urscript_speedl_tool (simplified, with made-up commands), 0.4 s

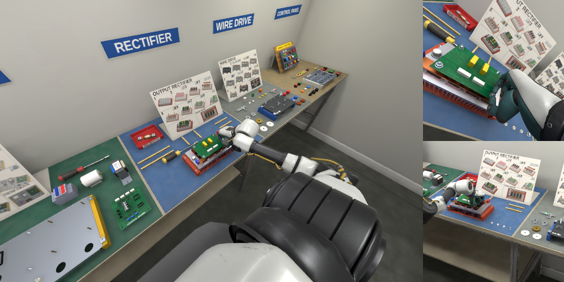R 64 618 537, -5 100 7, -60 -8 79, 0, tips 18 35 106, 19 56 108, 7 43 65, -9 41 57, -21 41 52. Base. Head -40 48. Camera 699, 0 74 67, 100 0 0

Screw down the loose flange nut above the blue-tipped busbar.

speedl(in_tool([-0.004, -0.007, -0.002, -0.01, -0.16, 1.80]), a=5)
rq_move(255)
set_thumb([0.000, 0.000, 0.000])
set_index([0.000, 0.000, 0.000])
set_middle([0.000, 0.003, -0.004])
set_ring([-0.002, 0.002, -0.002])
set_little([-0.001, 0.002, -0.003])
set_base([0.000, 0.000, 0.000])
set_head([0.00, 0.00])
